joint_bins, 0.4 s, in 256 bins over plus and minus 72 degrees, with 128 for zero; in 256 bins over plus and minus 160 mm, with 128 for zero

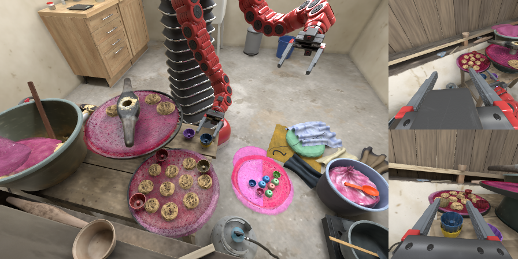R joints -18 7 -2 4 76 28 141, 553 -306 766, 57 -82 0, -82 -57 0, 65. L joints 2 12 7 23 74 -29 -51, 664 -31 1044, 35 -85 -40, -93 -37 -4, 80. Torso joints 737. Camera 965 -597 1353, -58 33 -74, 52 85 -3

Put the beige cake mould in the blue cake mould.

137 121 128 141 133 119 96 208 128 128 128 128 128 128 128 255 128
